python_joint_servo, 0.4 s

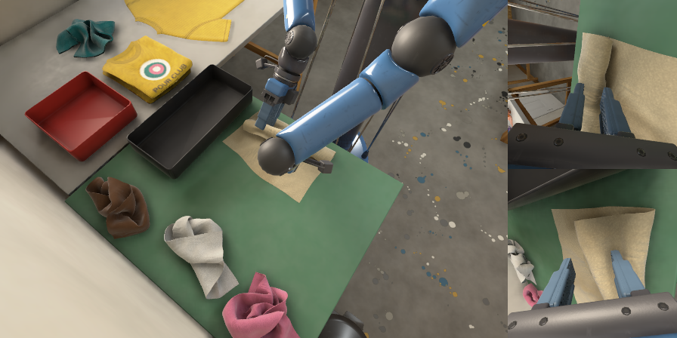R joints -39 -27 104 -28 -51 -38, 341 -111 843, 58 0 -81, -81 1 -58, 52. L joints -25 24 43 18 -107 -66, 346 19 839, -68 0 -73, 73 -1 -68, 25. Torso joints 810. Base. Camera 763 158 1503, -38 -28 -88, -60 80 1
right.servo_j([-0.679, -0.475, 1.813, -0.492, -0.890, -0.656])
right.gripper.move(0.052)
left.servo_j([-0.437, 0.422, 0.758, 0.310, -1.868, -1.154])
left.gripper.move(0.025)
torso.move(0.810)
base.move(0.000, 0.000, 0.000)

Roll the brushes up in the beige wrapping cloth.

right.servo_j([-0.578, -0.445, 1.921, -0.260, -1.113, -0.911])
right.gripper.move(0.064)
left.servo_j([-0.475, 0.219, 1.224, 0.242, -1.898, -1.076])
left.gripper.move(0.049)
